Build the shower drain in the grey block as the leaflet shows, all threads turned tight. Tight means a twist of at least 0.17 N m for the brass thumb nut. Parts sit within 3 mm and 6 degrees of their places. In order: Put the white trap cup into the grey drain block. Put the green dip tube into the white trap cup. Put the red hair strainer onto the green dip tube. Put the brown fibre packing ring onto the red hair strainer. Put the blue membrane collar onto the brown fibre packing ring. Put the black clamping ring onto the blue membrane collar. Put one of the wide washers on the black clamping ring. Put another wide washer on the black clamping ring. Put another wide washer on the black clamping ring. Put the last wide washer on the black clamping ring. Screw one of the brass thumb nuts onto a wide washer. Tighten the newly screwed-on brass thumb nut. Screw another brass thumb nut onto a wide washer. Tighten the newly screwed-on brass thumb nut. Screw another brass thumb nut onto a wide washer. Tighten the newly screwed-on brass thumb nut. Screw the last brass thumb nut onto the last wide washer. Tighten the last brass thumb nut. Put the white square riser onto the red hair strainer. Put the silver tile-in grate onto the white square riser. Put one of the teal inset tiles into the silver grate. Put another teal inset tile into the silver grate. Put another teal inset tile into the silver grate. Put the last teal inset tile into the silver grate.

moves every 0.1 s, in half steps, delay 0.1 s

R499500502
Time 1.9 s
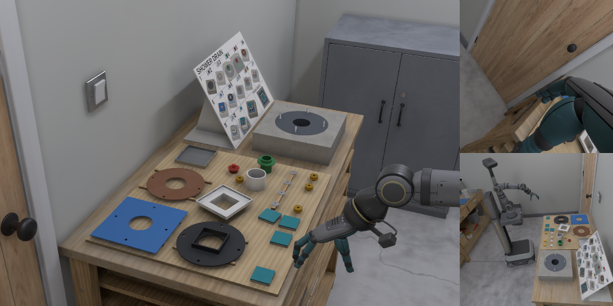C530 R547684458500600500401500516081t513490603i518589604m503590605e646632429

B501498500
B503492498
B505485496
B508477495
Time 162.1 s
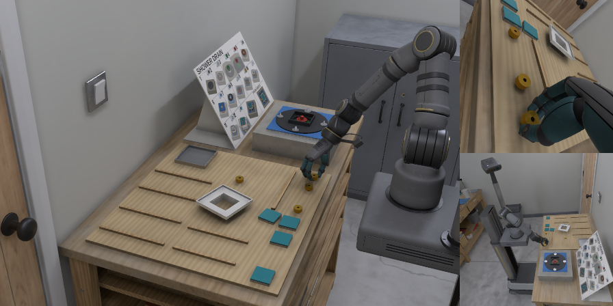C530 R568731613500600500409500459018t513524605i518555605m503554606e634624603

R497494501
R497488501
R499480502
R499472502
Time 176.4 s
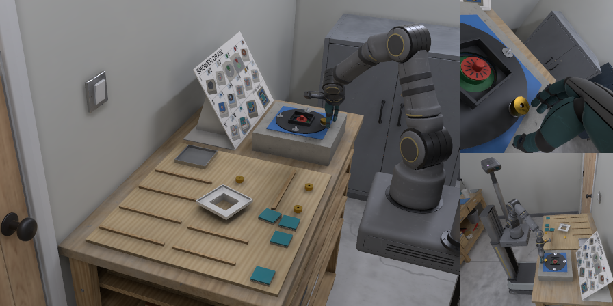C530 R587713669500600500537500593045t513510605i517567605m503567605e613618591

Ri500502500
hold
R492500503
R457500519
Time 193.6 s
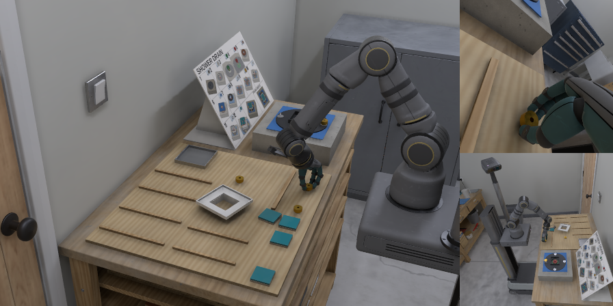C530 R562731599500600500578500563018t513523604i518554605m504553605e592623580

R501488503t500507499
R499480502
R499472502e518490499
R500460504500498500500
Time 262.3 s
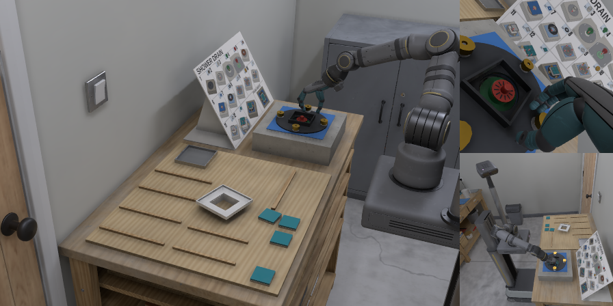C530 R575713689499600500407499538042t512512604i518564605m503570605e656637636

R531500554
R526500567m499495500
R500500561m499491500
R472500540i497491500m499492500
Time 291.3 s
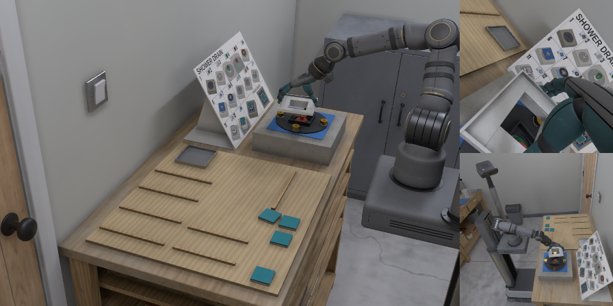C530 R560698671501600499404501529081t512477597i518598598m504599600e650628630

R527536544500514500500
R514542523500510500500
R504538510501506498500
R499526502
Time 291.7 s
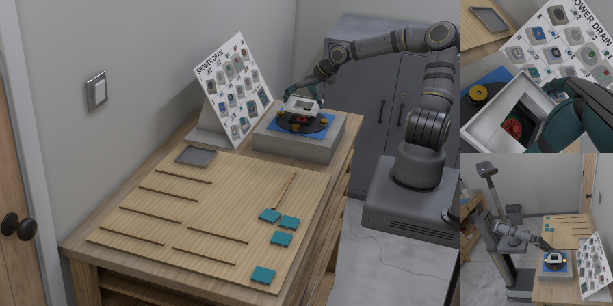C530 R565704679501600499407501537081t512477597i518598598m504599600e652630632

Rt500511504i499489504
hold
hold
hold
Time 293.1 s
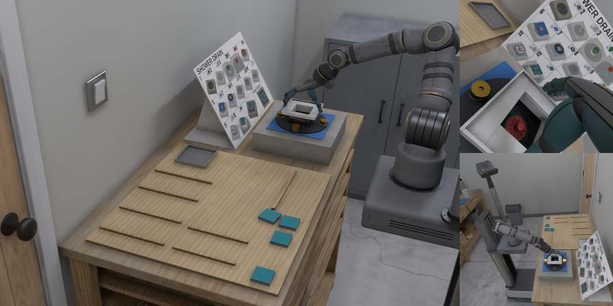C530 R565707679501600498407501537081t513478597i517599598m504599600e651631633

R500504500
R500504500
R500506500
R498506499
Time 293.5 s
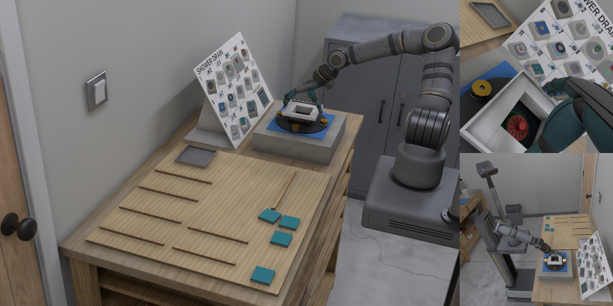C530 R565708679501600497407502537081t512478597i518599598m504599600e651632633

R498506499
hold
hold
R498502499500502500500
R498500499
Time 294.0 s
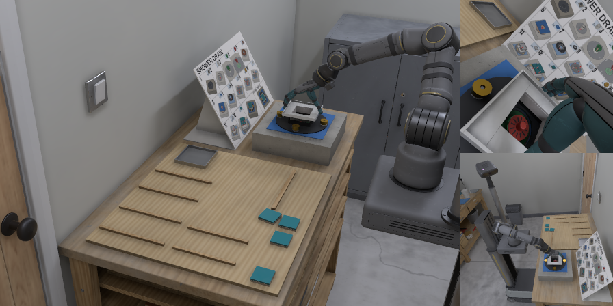C530 R565708679501600497407502537081t512478597i518599598m504599600e650632634

R498500499499502502500t500509504i500487505
hold
R500502500
hold
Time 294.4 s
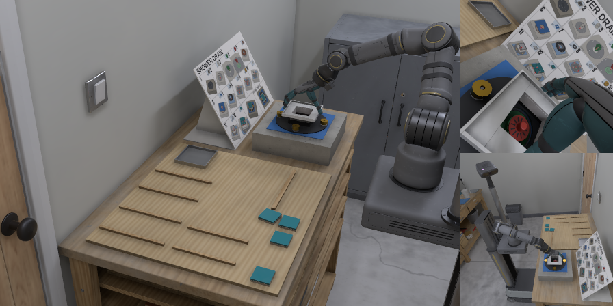C530 R565708679501600497408502538081t512478597i518598599m504599600e650632633

R500502500
R499502502
hold
hold
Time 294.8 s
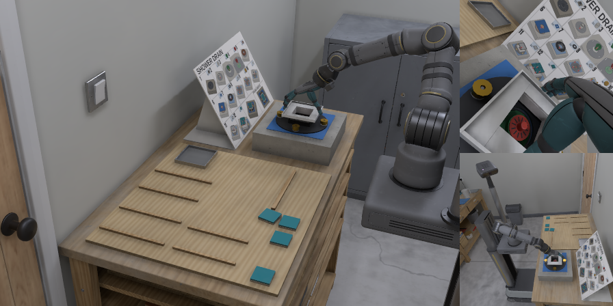C530 R565709679500600497408502538081t513477597i518598599m504598600e651632633

hold
R498504499t500509503i499488504m499493501
R498508499
R498510499
R500510500
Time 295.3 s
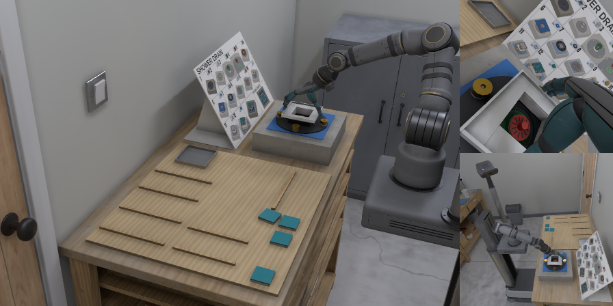C530 R565709679500600497408502538081t514478597i518599598m504599600e650632634

R500508500
hold
R498502499
hold
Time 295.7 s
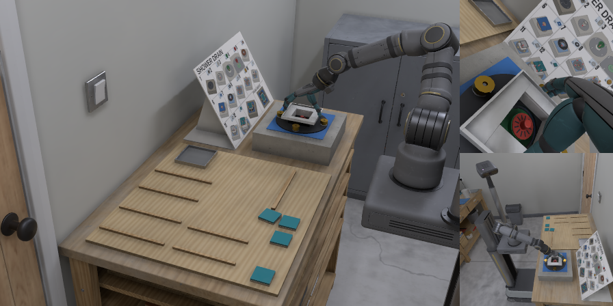C530 R565711679500600497408502538081t514478597i517599598m503599600e650632634

Rt498507503i500486505m501493502
hold
hold
hold
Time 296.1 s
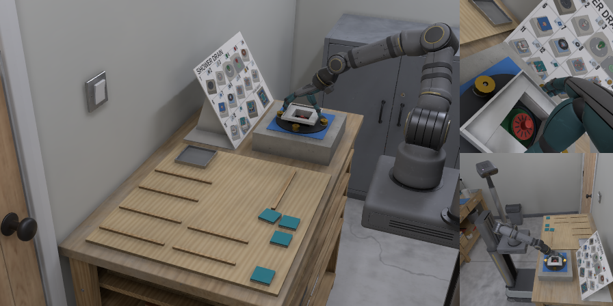C530 R565711679500600497408502538081t513478597i518599598m504599600e650632634

Rt499504502i500493503m500496501
Rt501500500i499500500m499500500
Rt500499499i500501499m500501499
Rt499498499i500501499m500501499
Rt499497498i500501499m500502498
Rt499497498i500502498m500503498
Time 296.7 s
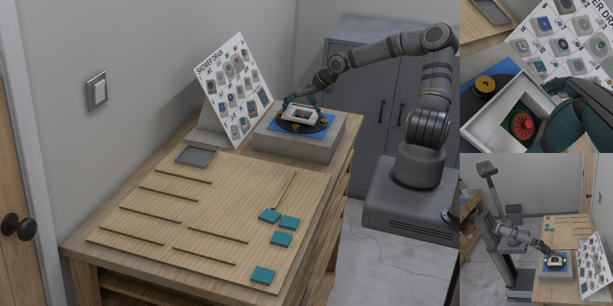C530 R565711679500600497408502538081t513476596i518601597m504601599e650632634

Rt500495496i500506496m500506495
hold
Rm500504497
Rt500500499
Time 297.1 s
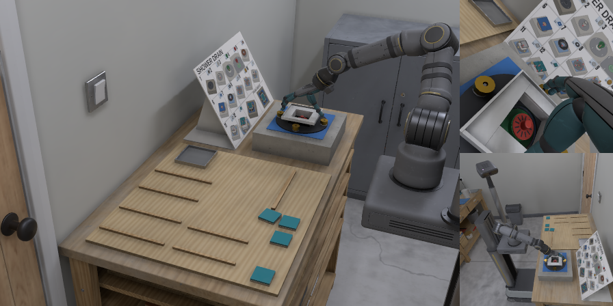C530 R565711679500600497408502538081t512471592i518606593m504606594e650632634

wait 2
R500492500i500498501m500499500
R500484500t500504503i500495503m500498501
R500478500t500501501i500498501m500499500
R498474499t500505503i500496502m500498501
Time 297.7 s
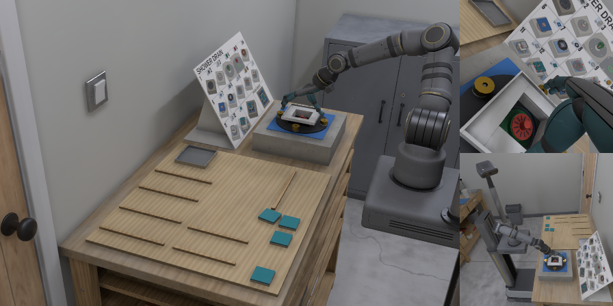C530 R565710679500600497408502538081t513472592i518605594m504607594e650632634

R493470495t500509505i500494503m500496502
R485470483t501500500i500501500m500501500
R469480461t500502502i500499501m500499501
R451492436t500495497i500505497m500502499
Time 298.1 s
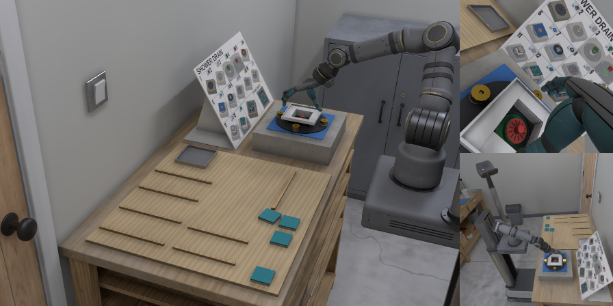C530 R564705678500600497408502538081t513479596i518600597m504604595e650630632

R433504416m500501500
R425512404502500501500
R421516398
R420518397501500503500
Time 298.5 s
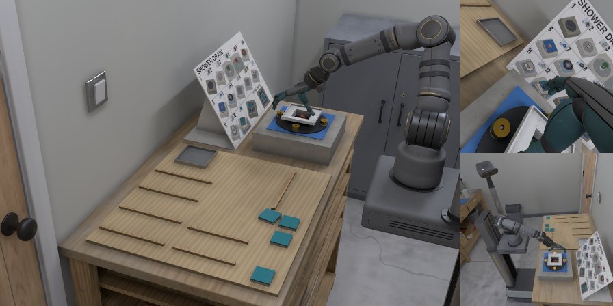C530 R554705665501600497408502538081t513474594i518605594m504606595e642624627

R416518400501500503500e417474459
R412520405e413484459
R406520415503498503500e410494462
R401520426
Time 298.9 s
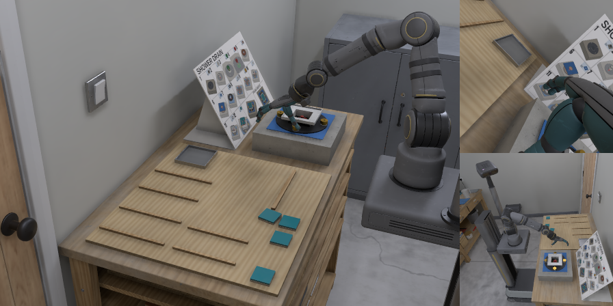C530 R540708647500600498408500538081t513474593i518605594m504606595e628619619

R397520441
R393520455501500503500
R391520471503500503500
R386520487
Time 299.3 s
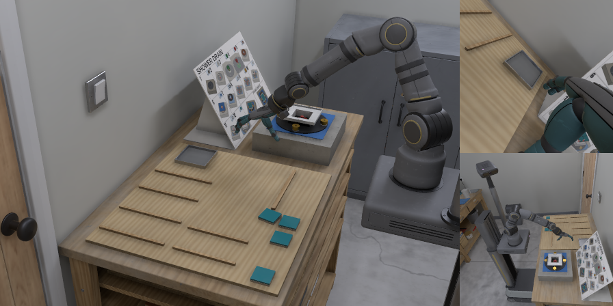C530 R523712636498600499407499538081t513474593i518605594m504606595e612621616

R383522505
R379522519501498503500
R375524528503498503500
R376524532
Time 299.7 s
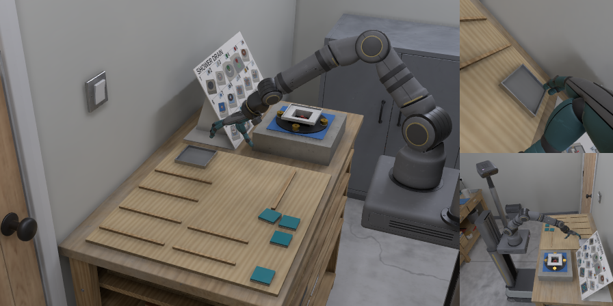C530 R503716635498600500407498538081t513474593i518605594m504606595e597632618

R385526532
R401528530501500503500
R430530523
R458528517
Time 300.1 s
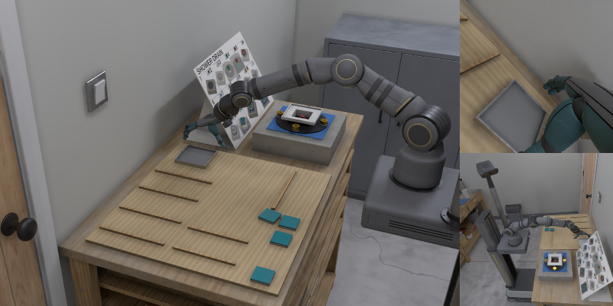C530 R482720640497600501407497537081t513474593i518605594m504606595e583652620

R483520510
hold
hold
hold
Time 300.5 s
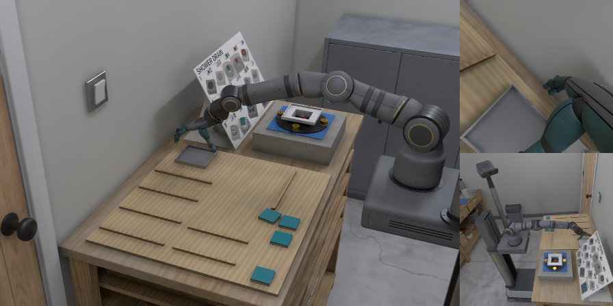C530 R477724642496600501407496537081t513474593i518605594m504606595e579662618

hold
hold
R501498503
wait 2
R502498501
hold
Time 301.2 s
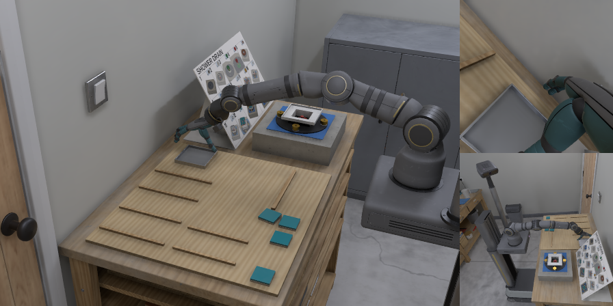C530 R477724642496600501407496537081t513474593i518605594m504606595e579662619

hold
hold
R502508501
R502516501
R501530503
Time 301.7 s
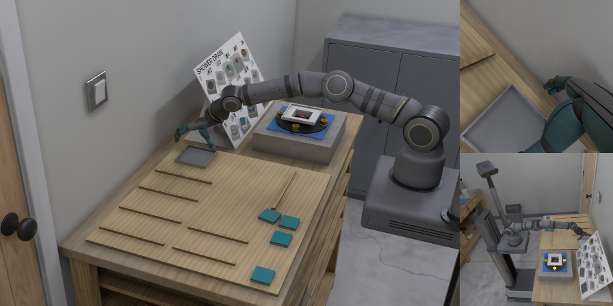C530 R477724642496600501407496537081t513474593i518605594m504606595e579661619

R499536502
R499536502
R500530500
hold
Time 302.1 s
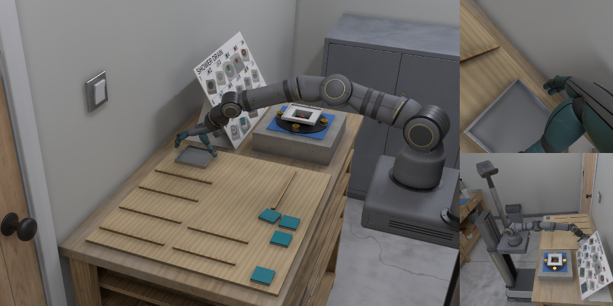C530 R477729643496600501407496537081t513474593i518605594m504606595e578665619

R502506501
hold
R502500501
hold
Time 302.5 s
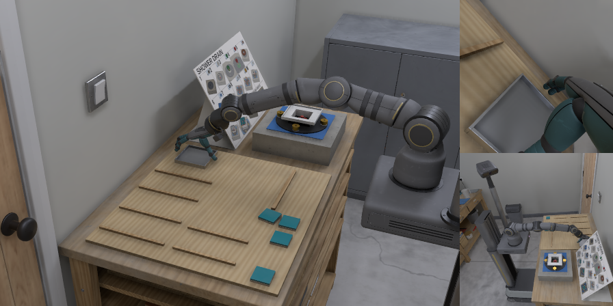C530 R477732643496600501407496537081t513474593i518605594m504606595e578666618

Rt500501501i500498502m500497502
Rt500503503i500496504m500495504
Ri500495504m500495504
Rt500503502i500493504m500495503
Rt500502502i500492505m500494504
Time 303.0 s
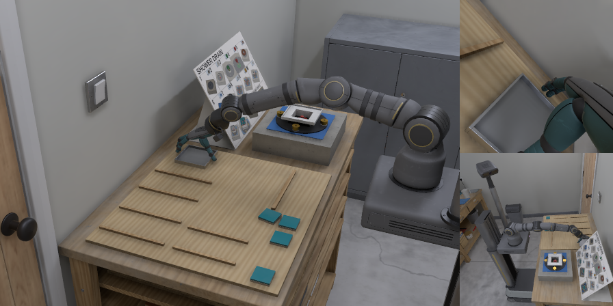C530 R477732643496600501407496537081t513477596i518601597m504601599e578666619

Rt500502501m500494503
Rt500503501i500495503m500495503
Rt500503501i500498500m500495503
Rt500498499i500499500m500495503
Rt500504502i500494503m500499500
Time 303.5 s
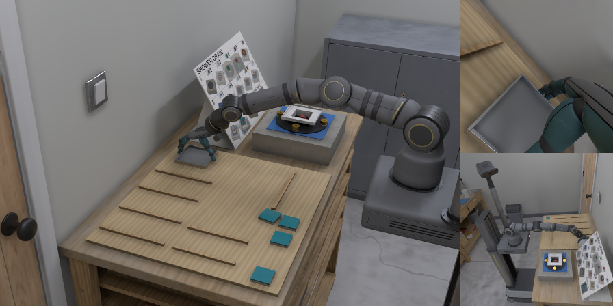C530 R477732643496600501407495537081t513480598i518596601m504595603e578665619

Rt500509504i500489505m500497500
Rt500516506i500487504m500496499
Rm500495500
R500500500500502500500t500516505i499486504m500494501
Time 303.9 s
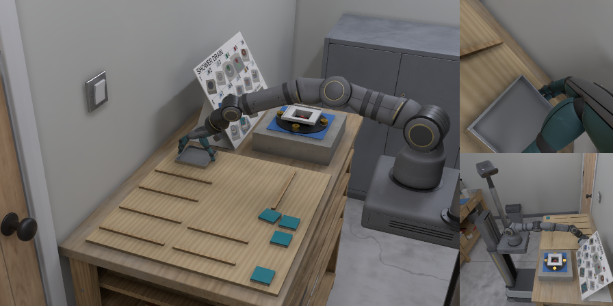C530 R477732643496600501407495537081t513480598i518594602m504594602e578665619

hold
hold
hold
R499498502t499513504i500484505m500493502
R499492502
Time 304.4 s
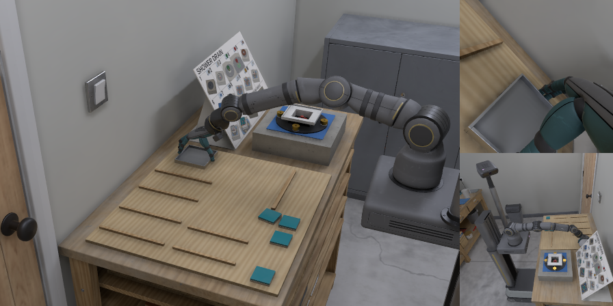C530 R477732642496600501408496538081t513482599i518595601m504595602e578665618

R500484500
R502474501
R504462500500502500500
R510450496500506500500e513460505
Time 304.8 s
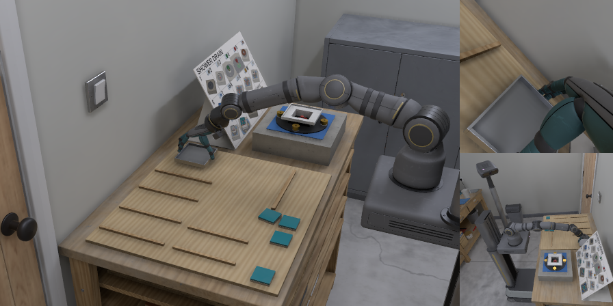C530 R477730642496600501408496538081t513481599i518594602m504595603e578664618

R530444485500512500500
R554442469500520500500
R584450455500530500500
R606460445500538500500
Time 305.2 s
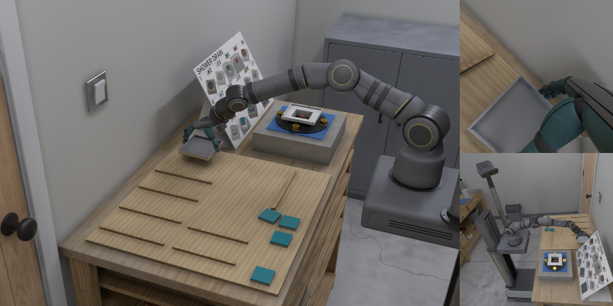C530 R483721639496600502411495545081t513481599i518594602m504595603e582653618

R618470441500542500500
R619474444498546499500e556400424
R614476450498546499500e556422434
R607478458499544497500
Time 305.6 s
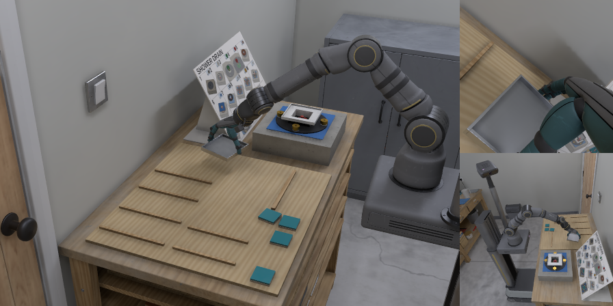C530 R502715629496600503425495566081t513481599i518594602m504595603e591631606

R600478468501542498500
R597478480501542498500
R592478493501540498500
R588478508501538498500
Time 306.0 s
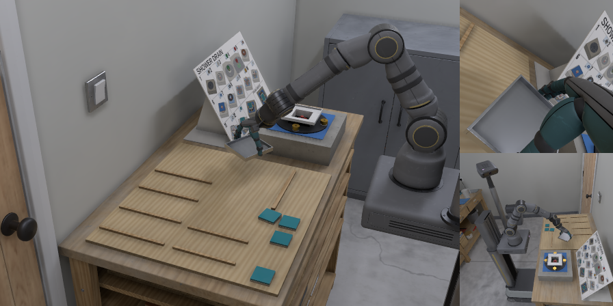C530 R520712624496600504444495583081t513481599i518594602m504595603e601621598

R585478525499538497500
R584478537498540499500
R580480553498542499500
R574480566501542498500
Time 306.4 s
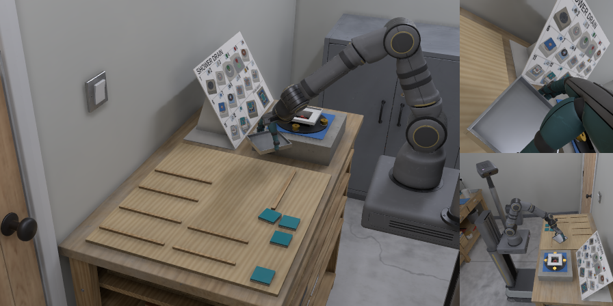C530 R534708629497600504464495593081t513481599i518594602m504595603e609616595

R567480578501544498500
R564480590501546498500
R561480597500546500500
R560480605500546500500t499512504i499484505m500493501
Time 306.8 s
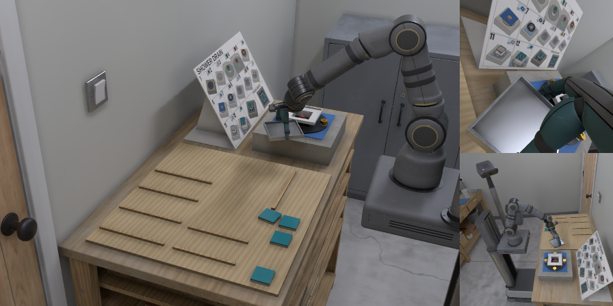C530 R546705642499600504490495599081t513481599i518594602m504595603e614614595

R559480612500546500500
R558480615500546500500
R559484618501542498500
R557488613501538498500
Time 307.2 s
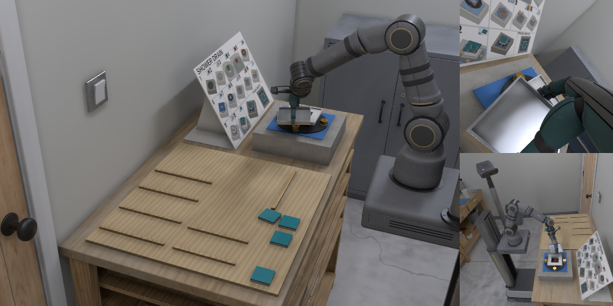C530 R555702659500600504514496599081t513481599i518594602m504594603e613615599

R549500596500530500500
R538512575500522500500
R524524547500514500500
R511528524
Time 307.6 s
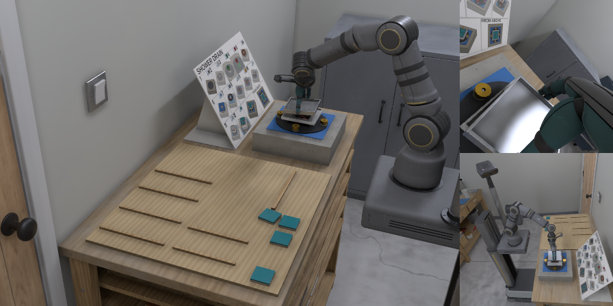C530 R564702678501600504535496594081t512481599i518594602m504594603e610618605

R503520508
hold
hold
hold
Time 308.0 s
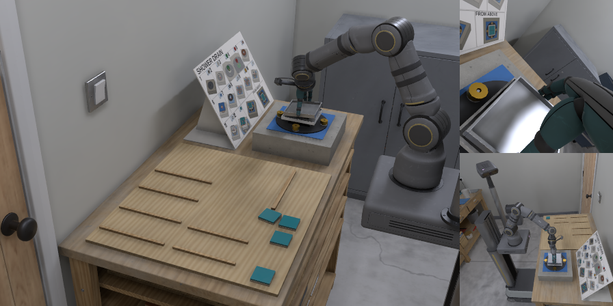C530 R565705679501600504536496593081t512481599i518594602m504594603e608620608

hold
hold
Rt501512504
hold
R498500499
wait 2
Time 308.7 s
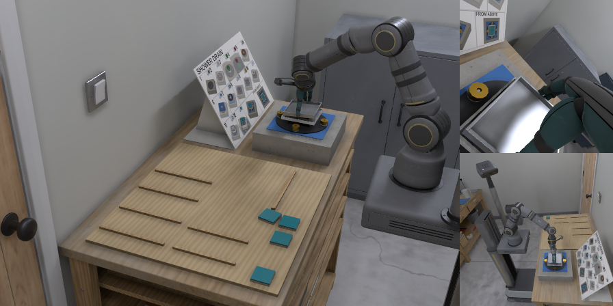C530 R565706679501600504536496593081t514481599i518594602m504594603e608620607

hold
R502500501502502505500
R502500501505502509500t498512504
R503500499505502513500
R501502498505500513500
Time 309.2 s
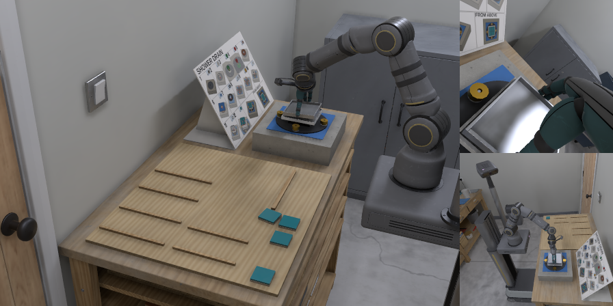C530 R565706679499600505537496593081t514481599i518594602m504594603e609619607

hold
R500504500
R500506500
R500508500
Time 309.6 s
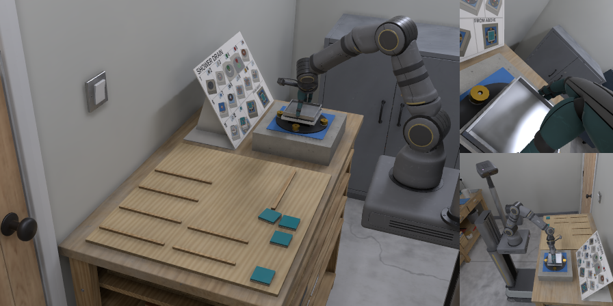C530 R565706679493599508537496593081t513481599i518593602m504594603e610618606

R500506500
R500506500
hold
hold
